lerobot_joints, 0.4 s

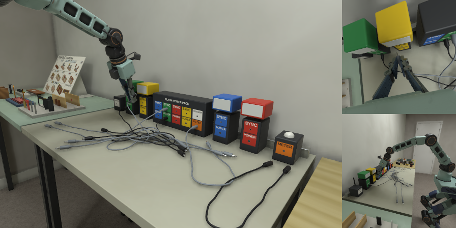R joints -30 42 -21 73 24 41 0, 718 225 109, 43 16 -89, 8 -99 -14, 11. Torso joints 223. Base. Camera 115 -565 312, 71 65 -27, 68 -74 2
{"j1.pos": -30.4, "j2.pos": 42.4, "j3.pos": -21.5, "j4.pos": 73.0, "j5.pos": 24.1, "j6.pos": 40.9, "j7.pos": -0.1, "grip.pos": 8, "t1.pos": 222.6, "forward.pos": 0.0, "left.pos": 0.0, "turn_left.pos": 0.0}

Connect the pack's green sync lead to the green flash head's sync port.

{"j1.pos": -37.7, "j2.pos": 47.3, "j3.pos": -24.1, "j4.pos": 66.8, "j5.pos": 22.9, "j6.pos": 41.2, "j7.pos": 12.8, "grip.pos": 0, "t1.pos": 222.6, "forward.pos": -0.1, "left.pos": 0.0, "turn_left.pos": 0.0}
